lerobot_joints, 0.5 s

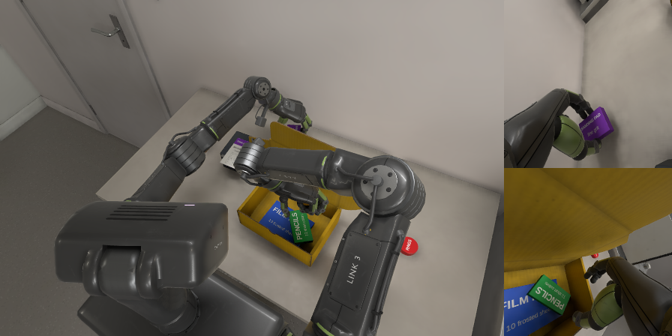R joints 118 -1 -111 100 -78 104 -41, 386 -29 134, -18 -17 -97, 61 -79 2, 61, tips 15 9 124, 24 85 126, 6 84 125, -10 40 66, -21 39 59. L joints 72 17 -46 42 75 -70 -57, 684 150 61, 16 5 -99, -40 91 -2, 43, tips 15 -17 124, 24 -74 125, 7 -74 125, -10 -42 56, -22 -42 51. Torso joints 388. Base. Camera 9 -192 874, 47 38 -80, 53 -84 -9
{"right_j1.pos": 117.8, "right_j2.pos": -1.0, "right_j3.pos": -111.4, "right_j4.pos": 100.1, "right_j5.pos": -77.5, "right_j6.pos": 104.2, "right_j7.pos": -41.2, "right_grip.pos": 63, "right_thumb_x.pos": 14.6, "right_thumb_y.pos": 8.7, "right_thumb_z.pos": 124.4, "right_index_x.pos": 23.8, "right_index_y.pos": 84.6, "right_index_z.pos": 125.7, "right_middle_x.pos": 6.2, "right_middle_y.pos": 84.3, "right_middle_z.pos": 125.3, "right_ring_x.pos": -10.0, "right_ring_y.pos": 39.8, "right_ring_z.pos": 65.8, "right_little_x.pos": -21.4, "right_little_y.pos": 39.3, "right_little_z.pos": 59.1, "left_j1.pos": 72.1, "left_j2.pos": 17.3, "left_j3.pos": -46.5, "left_j4.pos": 42.5, "left_j5.pos": 75.2, "left_j6.pos": -70.1, "left_j7.pos": -56.9, "left_grip.pos": 45, "left_thumb_x.pos": 15.0, "left_thumb_y.pos": -16.5, "left_thumb_z.pos": 124.2, "left_index_x.pos": 24.0, "left_index_y.pos": -74.4, "left_index_z.pos": 125.2, "left_middle_x.pos": 6.5, "left_middle_y.pos": -74.4, "left_middle_z.pos": 124.9, "left_ring_x.pos": -10.3, "left_ring_y.pos": -42.0, "left_ring_z.pos": 56.3, "left_little_x.pos": -21.9, "left_little_y.pos": -41.7, "left_little_z.pos": 51.0, "t1.pos": 388.0, "forward.pos": 0.0, "left.pos": 0.0, "turn_left.pos": 0.0}

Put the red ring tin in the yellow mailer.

{"right_j1.pos": 118.0, "right_j2.pos": 1.4, "right_j3.pos": -111.7, "right_j4.pos": 102.9, "right_j5.pos": -78.5, "right_j6.pos": 103.3, "right_j7.pos": -40.3, "right_grip.pos": 67, "right_thumb_x.pos": 14.6, "right_thumb_y.pos": 6.7, "right_thumb_z.pos": 124.4, "right_index_x.pos": 23.8, "right_index_y.pos": 86.6, "right_index_z.pos": 125.7, "right_middle_x.pos": 6.2, "right_middle_y.pos": 86.3, "right_middle_z.pos": 125.3, "right_ring_x.pos": -10.1, "right_ring_y.pos": 39.8, "right_ring_z.pos": 65.8, "right_little_x.pos": -21.3, "right_little_y.pos": 38.9, "right_little_z.pos": 59.5, "left_j1.pos": 71.5, "left_j2.pos": 19.0, "left_j3.pos": -46.4, "left_j4.pos": 46.7, "left_j5.pos": 75.0, "left_j6.pos": -71.2, "left_j7.pos": -54.4, "left_grip.pos": 30, "left_thumb_x.pos": 16.4, "left_thumb_y.pos": -30.3, "left_thumb_z.pos": 122.2, "left_index_x.pos": 23.1, "left_index_y.pos": -68.3, "left_index_z.pos": 124.3, "left_middle_x.pos": 6.2, "left_middle_y.pos": -69.3, "left_middle_z.pos": 123.9, "left_ring_x.pos": -10.6, "left_ring_y.pos": -42.2, "left_ring_z.pos": 56.1, "left_little_x.pos": -21.4, "left_little_y.pos": -41.3, "left_little_z.pos": 51.2, "t1.pos": 388.0, "forward.pos": 0.0, "left.pos": 0.0, "turn_left.pos": 0.0}
